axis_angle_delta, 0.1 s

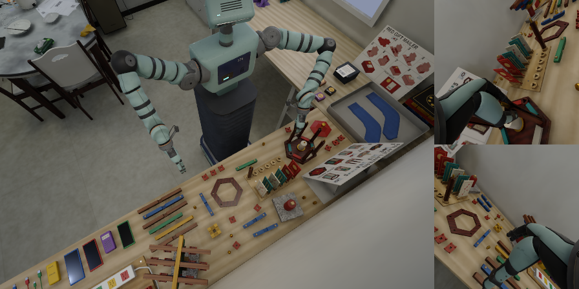R 315 -460 1079, 0 0 -100, 100 0 0, 81, tips 13 -10 103, 18 89 104, 3 90 105. L 431 196 961, -2 -1 -100, -85 52 1, 6, tips 12 -26 104, 13 -53 105, 6 -37 53. Base. Camera 765 -464 2052, -40 19 -90, 51 86 -4

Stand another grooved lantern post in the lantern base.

right position: 0.0 0.0 0.0
left gripper: 0.8; thumb: 0.0 0.1 0.0; index: 0.0 -0.2 0.0; middle: 0.0 0.0 0.0
base: 0.0 0.0 0.0
